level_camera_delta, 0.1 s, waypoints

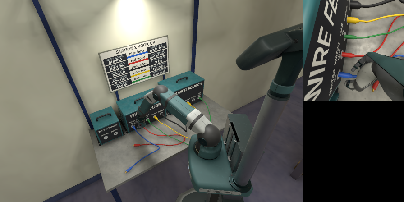R -238 1019 1022, -76 60 24, 63 77 7, 19, tips 15 23 124, 15 71 125, 6 43 73. Base. Camera 1977, -6 59 80, 100 10 0

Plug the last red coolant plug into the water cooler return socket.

R512476484504491500499t500499500i499500500m500500501 B500500500
